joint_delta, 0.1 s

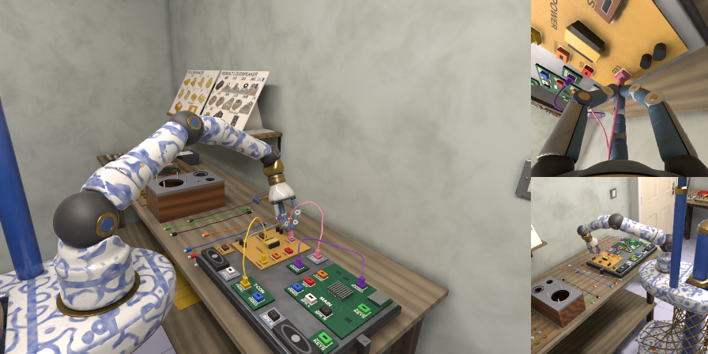R joints -31 61 -32 65 0 65 4, 637 35 99, 0 -48 -88, 99 14 -7, 1, tips 0 -10 147, 7 5 146, -7 4 146. Torso joints 564. Base. Camera 17 -637 588, 57 75 -33, 80 -60 2

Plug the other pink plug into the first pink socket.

R518532497433522566554499t500501499i500499500m502500499
